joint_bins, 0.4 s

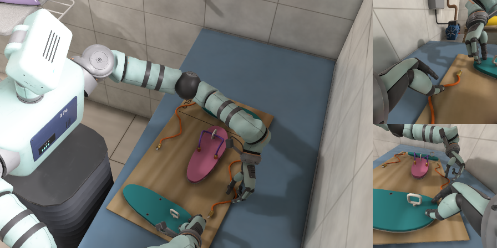R joints 79 31 -50 62 134 -87 5, 563 6 838, -50 21 -84, 38 92 0, 11, tips 13 23 105, 13 56 106, 5 37 62. L joints 70 46 -41 61 131 -77 11, 640 152 840, -36 -51 -78, -81 58 0, 10, tips 13 -24 105, 13 -55 105, 6 -37 62. Torso joints 153. Base. Camera 768 -414 1874, -29 56 -78, 87 49 3

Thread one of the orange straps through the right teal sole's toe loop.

128 128 128 128 128 128 128 39 128 128 128 128 128 127 128 128 128 121 127 128 132 119 140 126 33 128 128 128 128 128 128 128 128 128 128 128 128 128
